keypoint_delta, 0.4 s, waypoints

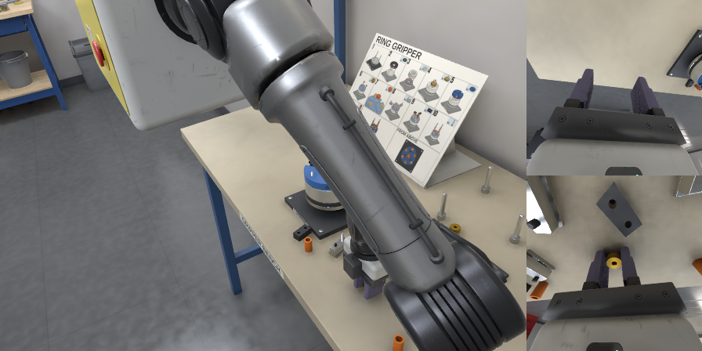R 131 683 561, 0 100 0, 44 0 -90, 22. L -37 469 1132, 0 100 0, 41 0 -91, 60. Base. Camera 698, -7 58 82, 99 11 0

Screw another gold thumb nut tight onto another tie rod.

R500485500509500481490500521 L500500500 B500500500
